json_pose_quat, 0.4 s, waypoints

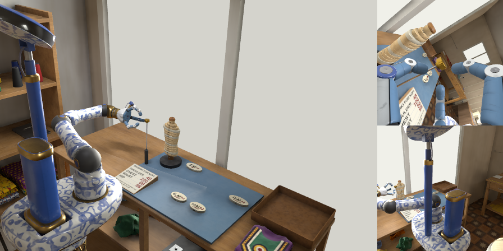R 524 154 1133, 26 -96 -2, -83 -24 50, 46, tips 0 -31 132, 26 15 133, -27 16 133. Base. Camera -711 -1166 1960, 71 56 -43, 64 -77 4
{"arm": {"position": [0.524, 0.154, 1.133], "rotation": [0.555, 0.659, -0.271, 0.428], "gripper": 0.046, "thumb": [0.000, -0.031, 0.132], "index": [0.026, 0.015, 0.133], "middle": [-0.027, 0.016, 0.133]}, "base": [0.000, 0.000, 0.000]}

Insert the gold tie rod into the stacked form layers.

{"arm": {"position": [0.524, 0.151, 1.129], "rotation": [0.561, 0.652, -0.273, 0.432], "gripper": 0.041, "thumb": [0.000, -0.028, 0.132], "index": [0.023, 0.014, 0.133], "middle": [-0.024, 0.014, 0.133]}}
